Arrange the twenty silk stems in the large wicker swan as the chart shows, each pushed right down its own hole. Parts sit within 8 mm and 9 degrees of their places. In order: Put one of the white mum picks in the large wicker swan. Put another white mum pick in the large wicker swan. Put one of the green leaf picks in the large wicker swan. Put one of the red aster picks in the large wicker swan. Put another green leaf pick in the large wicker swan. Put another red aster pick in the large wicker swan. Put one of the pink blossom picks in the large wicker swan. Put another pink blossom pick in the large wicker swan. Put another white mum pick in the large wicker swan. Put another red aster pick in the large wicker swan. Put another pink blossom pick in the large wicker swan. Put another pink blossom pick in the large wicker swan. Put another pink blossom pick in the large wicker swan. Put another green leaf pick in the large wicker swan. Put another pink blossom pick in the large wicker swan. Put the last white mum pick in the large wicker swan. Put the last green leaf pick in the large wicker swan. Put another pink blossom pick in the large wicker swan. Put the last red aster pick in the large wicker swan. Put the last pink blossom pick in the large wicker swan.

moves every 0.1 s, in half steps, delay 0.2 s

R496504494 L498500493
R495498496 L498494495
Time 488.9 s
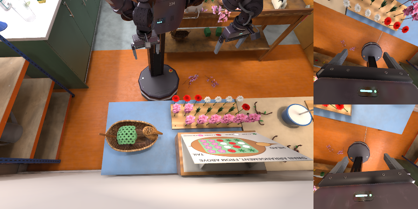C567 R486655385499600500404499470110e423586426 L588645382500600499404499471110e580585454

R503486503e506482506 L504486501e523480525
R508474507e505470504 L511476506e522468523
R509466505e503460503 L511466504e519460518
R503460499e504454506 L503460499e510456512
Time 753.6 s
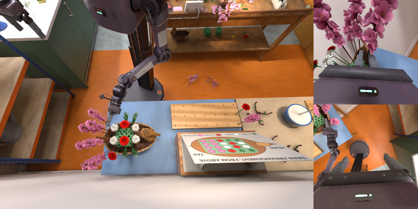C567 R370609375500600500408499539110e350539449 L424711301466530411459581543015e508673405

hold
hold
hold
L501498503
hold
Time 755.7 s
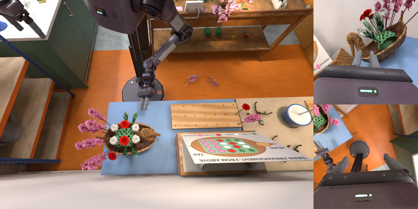C567 R370609375500600500408499539110e350539449 L481703324488512401422560517024e540658432

L612506511498478523500
L613506510500478523500
L612510511500478523500e513480517
L611512511501478522500
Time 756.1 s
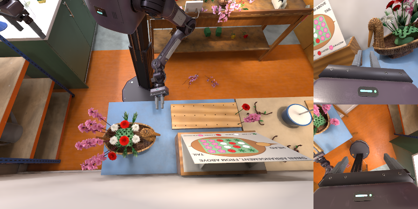C567 R370609375499600500408499539110e350539449 L506705326502510400411546503024e543652439

L611512509503478522500
L611512509503478522500
L611512511503478522500
L610512513501478522500
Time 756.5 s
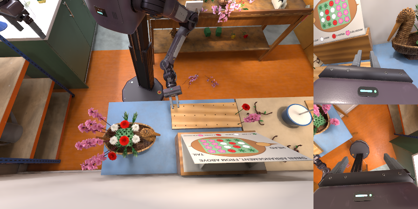C567 R370609375499600500408499539110e350539449 L531707327516513402405530488024e546648443

L609512510502480520500
L611514511502482520500e513486498
L611512511502482520500e515488494
L609514510502482518500e510492495
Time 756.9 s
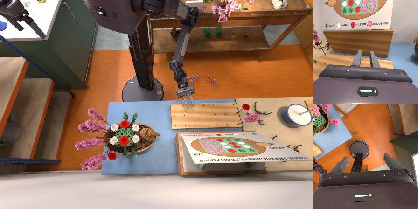C567 R370609375499600500408499539110e350539449 L555710329529518406405514474024e547644445

L609516510503482516500e509496493
L607516509503482516500e508498488
L607518509504480514500e510500484
L607520509507480511500
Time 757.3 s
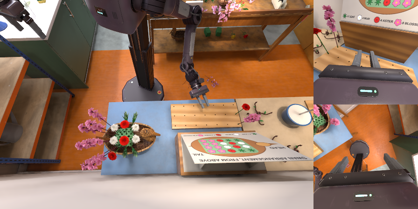C567 R370609375499600500408499539110e350539449 L580714331538524411408502461024e550642444

L609520510509482510500
L609520510509482510500
L606520511510480508500
L602516512510480508500
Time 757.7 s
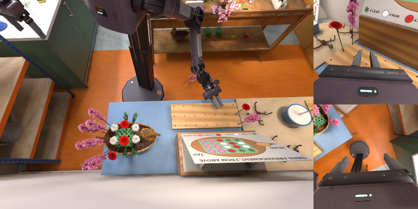C567 R370609375499600500408499539110e351539449 L604719333548532418414497449024e552642440

L593514511511482506500
L573510508509484503500e515496463
L551504507508488503500e512494470
L523500506
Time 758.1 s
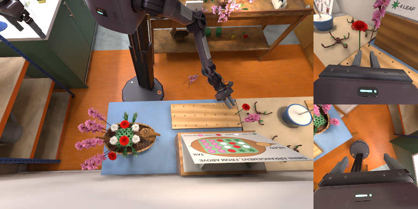C567 R370609375499600500408499539110e350539449 L626723334557540428423497437024e555644432

L505498504
L499498504
hold
hold
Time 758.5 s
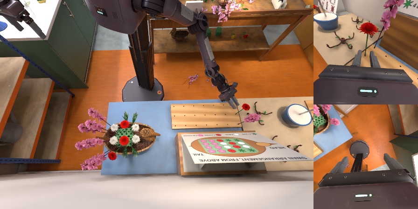C567 R370609375499600500408499539110e350539449 L631724335559542431425497434024e556643428

hold
L497498501
hold
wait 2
L515506482
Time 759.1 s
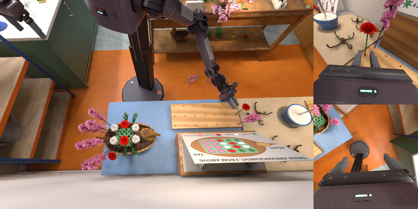C567 R370609375499600500408499539110e350539449 L630724335559542431425498434024e556643428

L530514462
L532516456
L526516469
L513508486
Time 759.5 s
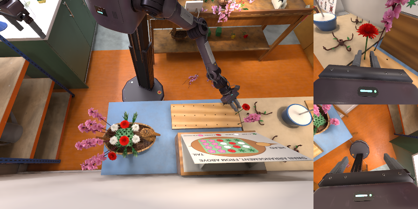C567 R370609376499600500408499539110e350539449 L635726329559542431425497434024e556646422

hold
hold
L498496506500500500476
hold
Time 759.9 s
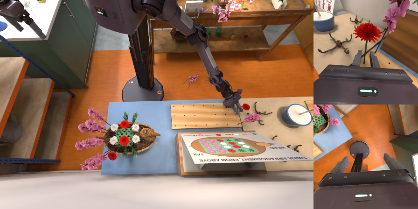C567 R370609375499600500408499539110e350539449 L637728326559542431425498434024e555648414

hold
hold
hold
hold
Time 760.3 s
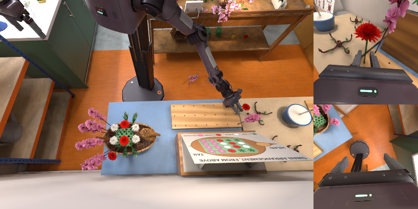C567 R370609375499600500408499539110e350539449 L637728326559542431425498434021e555648414

hold
hold
L497494501
L497482501
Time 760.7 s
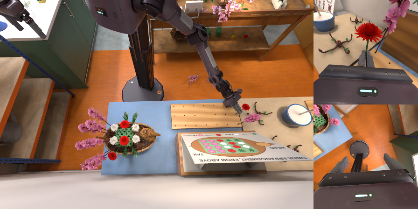C567 R370609375499600500408499539110e350539449 L637728326559542431425498434002e555648414

L497466501
L497450503
L497444503
L497462503
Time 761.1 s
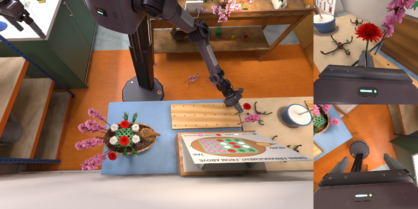C567 R370609375499600500408499539110e350539449 L637723326559542432425498434002e557646417

L499486502
hold
hold
L469494504496508494500
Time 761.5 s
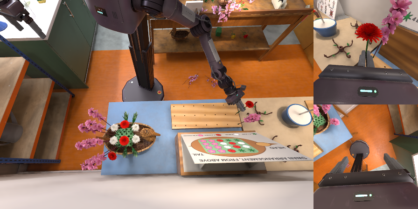C567 R370609376499600500408499539110e350539449 L637717326559542431425498434002e559642422

L435490505493516491500
L406488508489518490500e491500545
L392486505487520489500e487500542
L387488503489520490500
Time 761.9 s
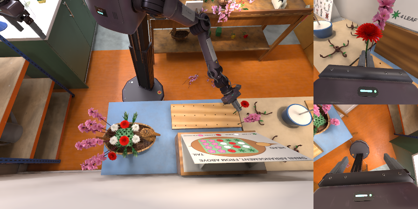C567 R370609375499600500408499539110e350539449 L628716326555538426420499440002e558642426

L386488499489518490500
L387490497490516492500
L388490499489514494500
L388490499491512497500e483510519
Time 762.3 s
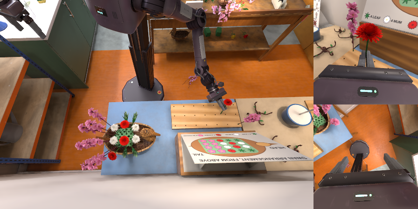C567 R370609375499600500408499539110e350539449 L603714326547527416413501451002e555642435

L386488499491512497500e485510514
L388488499491512495500
L388490499493514495500
L387488497493514495500
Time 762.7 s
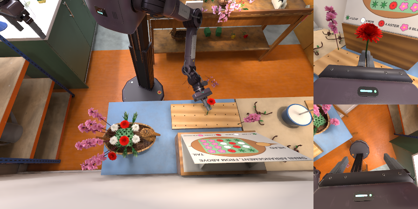C567 R370609375499600500408499539110e350539449 L579712326540520410409500460002e551644440

L387488497493512495500
L387488497494514494500e481518500
L389486497494514494500e485518495
L389486497494514494500
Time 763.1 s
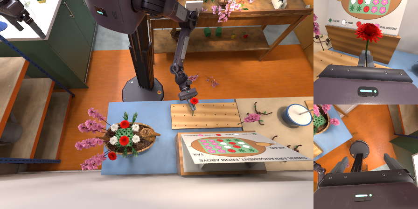C567 R370609375499600500408499539110e350539449 L554710325531515406405502469002e546648443

L389486497494514492500
L388488499494514492500
L388488499494514492500
L388490499494514492500
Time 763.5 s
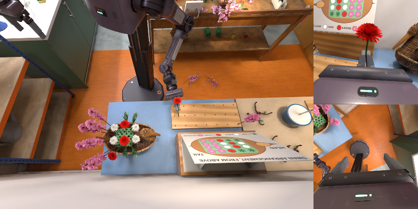C567 R370609375499600500408499539110e350539449 L529707324522509403403507478002e541652442

L387490501494514492500
L387492501494514492500
L387494501496514492500e467528480
L387496501496512492500e463528479
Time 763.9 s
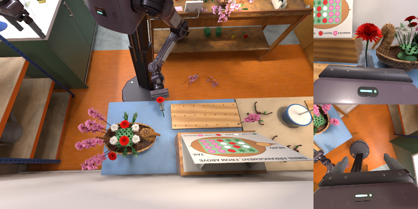C567 R370609375499600500408499539110e350539449 L504705323513504401402513488002e534658440

L389496502496510492500e454530480
L389494502496510494500
L390492500496512494500
L390490494496512494500
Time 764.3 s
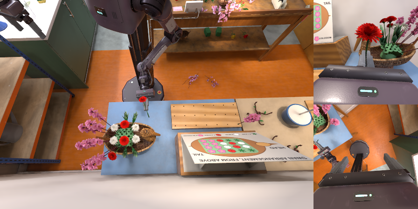C567 R370609375499600500408499539110e350539449 L479705323504501400402518496002e525664436

L392486488496510494500
L402480479496510492500
L415476471498510493500
L439476468498508493500
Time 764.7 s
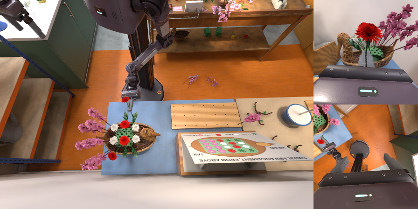C567 R370609376499600500408499539110e350539449 L455702321497497400403523503002e513670432

L465480473498504495500
L486486485
hold
hold
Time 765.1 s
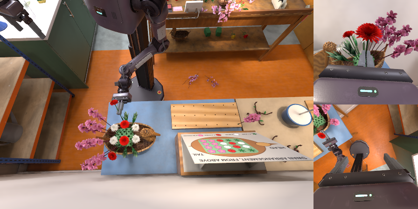C567 R369610375500600500408499539110e350539449 L443697314492496400404527507002e506673425

hold
hold
hold
L504500499
hold
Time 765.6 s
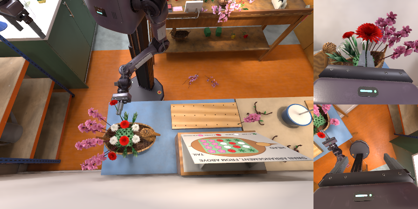C567 R370609376500600500408500539110e350539449 L443697314492496400404527507002e506673424

hold
hold
L501496479
L498492457
L497492454
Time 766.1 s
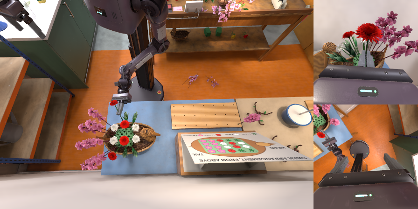C567 R370609375500600500408499539110e350539449 L443697314492496400404527507002e506673424

L500498464
L502504477
L505510485
L509520486
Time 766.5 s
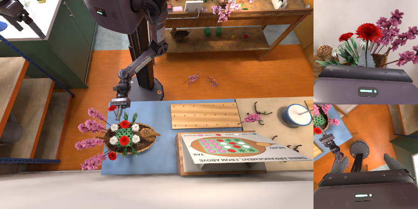C567 R369610375500600500408500539110e350539449 L443696305492496400404527507002e504674419

L510528484
L511532481501500498500
L511530481
L510518489
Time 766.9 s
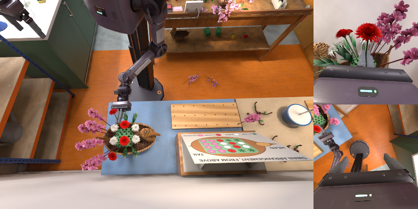C567 R370609376500600500408500539110e350539449 L444701301492496400404527507002e502674416

hold
hold
hold
L504498501500500500515
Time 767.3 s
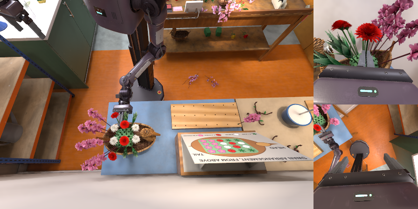C567 R369610375500600500408500539110e350539449 L444705299491496400404528507002e501674414

L504498501500500500513
hold
hold
hold
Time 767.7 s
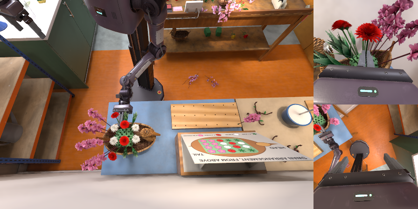C567 R369609376500600500408500539110e350539449 L444705299491496400404527508003e501674414

hold
hold
hold
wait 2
L505500529
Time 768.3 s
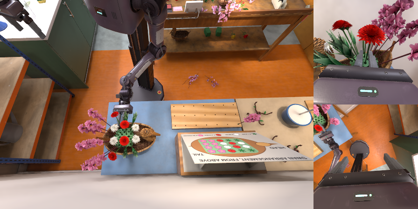C567 R370609375500600500408500539110e350539449 L445705299491496400404528507015e501674414

L508500556
L517502561
L530500553500498500509e526494528
L555504544499496502500e539490528
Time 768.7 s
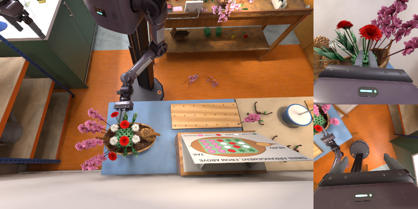C567 R370609375500600500408499539110e350539449 L446705306491497400404527508015e503674418

L581504534501494504500e550486532
L600504524502494505500
L606504518502492505500
L610506513502492505500
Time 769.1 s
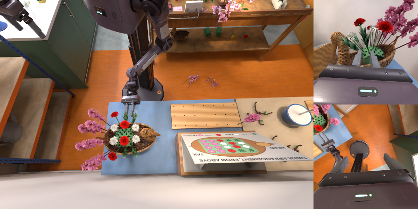C567 R369609376500600500408500539110e350539449 L459706315494497400403526505024e512672426

L609506508502492505500
L609504504505492504500
L608504501505490504500
L610504500504490506500
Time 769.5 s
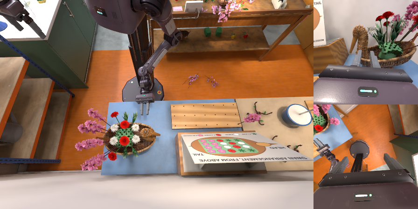C567 R370609376500600500408499539110e350539449 L483708317500500400402522500024e525666432

L610504500506490508500e544472507
L608504499506490508500
L608504499506488506500
L608504499508488507500
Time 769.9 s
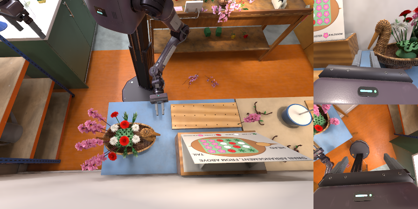C567 R370609375499600500408499539110e350539449 L507709317507505400402517494024e535660435

L609504497507488509500
L609504497507486509500
L609502497509486510500
L609502497509486510500e532474498
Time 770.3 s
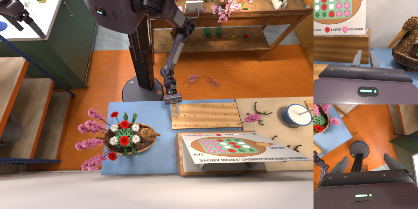C567 R370609375499600500408499539110e350539449 L531710316515511402402512486024e542654436

L608502499507486509500e529476495
L608500499506484508500e521480495
L610500500506482506500
L609502502506482506500
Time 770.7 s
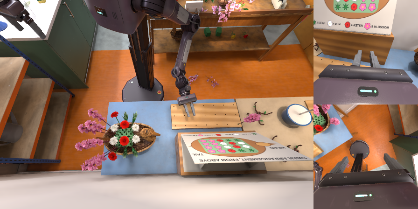C567 R370609375499600500408499539110e350539449 L555710315525518405403506476024e549649436

L608502501506482506500
L608504501508482507500
L608506501510482508500e518490479
L608508499511480506500e520490473
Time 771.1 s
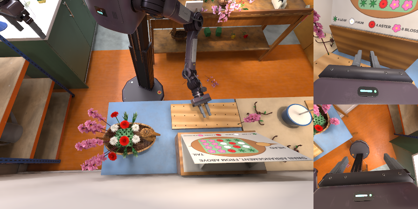C567 R370609375499600500408499539110e350539449 L579711315536524410407502463024e552646435

L608510499513478505500
L608510499515478505500
L605510502515478505500
L601508503515478505500
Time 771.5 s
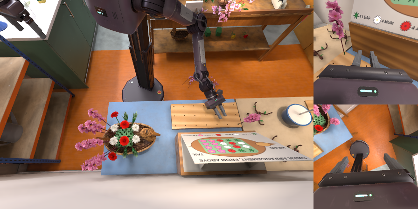C567 R370609375499600500408499539110e350539449 L604714314548534419413502450024e556644429

L594506505515478505500
L572502506511482504500e512494460
L549500506508488503500
L526498505
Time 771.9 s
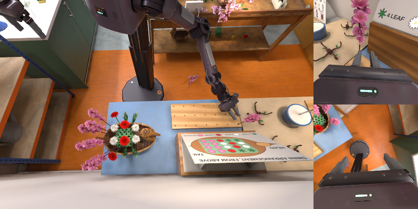C567 R370609375499600500408499539110e350539449 L625716314558544432422505437024e558644421

hold
hold
hold
hold
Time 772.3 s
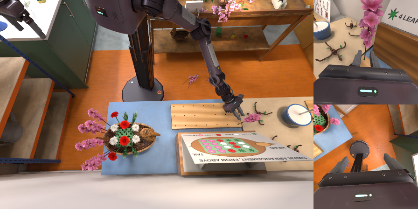C567 R370609375499600500408499539110e350539449 L630716314560546435425506434024e559643417

hold
L497498503
L496496505
L496496505
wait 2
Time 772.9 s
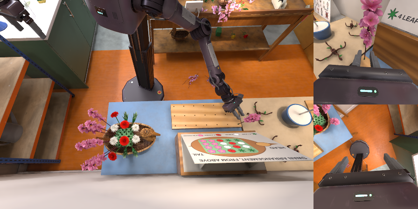C567 R370609375499600500408499539110e350539449 L630716315560546435425506434024e559643417

hold
L514514484
L530528468500498500500
L534526463
L527520471
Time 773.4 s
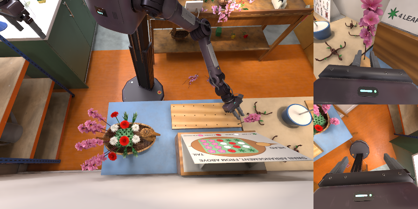C567 R370609376499600500408499539110e350539449 L631718313560546435425506434024e558644415

L513506486
L502498501
hold
L498496506500500500476
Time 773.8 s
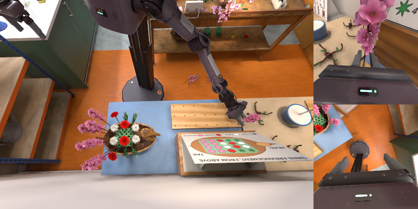C567 R370609375499600500408499539110e350539449 L637723306561546435425506434024e555647401

hold
hold
hold
hold
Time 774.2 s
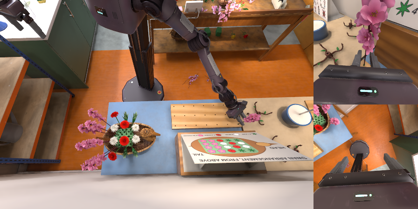C567 R370609376499600500408499539110e350539449 L637722307561546435425506434024e555647401

hold
hold
hold
L497488503
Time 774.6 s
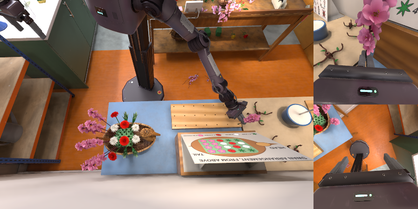C567 R370609375499600500408499539110e350539449 L637723307561546436425506434002e555647401

L497474503
L497454503
L497442503
L499452504
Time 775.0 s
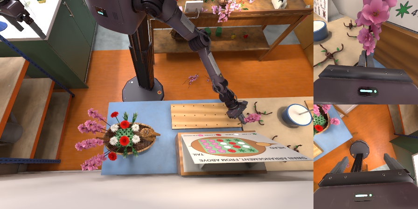C567 R370609375499600500408499539110e350539449 L637721307561546436425506434002e556646403

L499476502
L499494502
hold
hold
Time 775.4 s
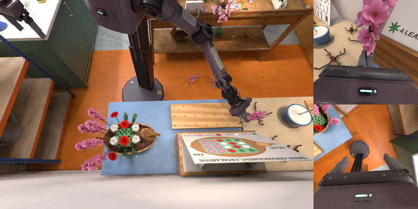C567 R370609376499600500408499539110e350539449 L637712307561546435425506434002e560642408

hold
hold
L499494508
hold
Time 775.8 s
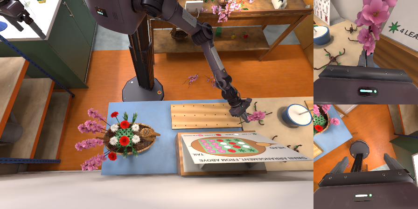C567 R370609375499600500408499539110e350539449 L637712307561546436425506434002e560642409

hold
hold
L470492502499498496500
L436488501499496491500e496504530
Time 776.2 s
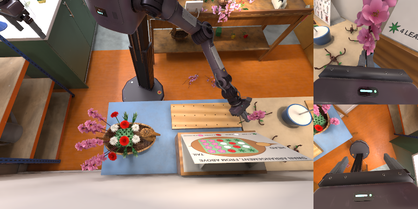C567 R370609375499600500408499539110e350539449 L637712307561546435425506434002e560642409

L410486503498496489500e494506536
L396484502496498488500e491510533
L389486502495502490500e488512528
L388490499494506492500e489512519
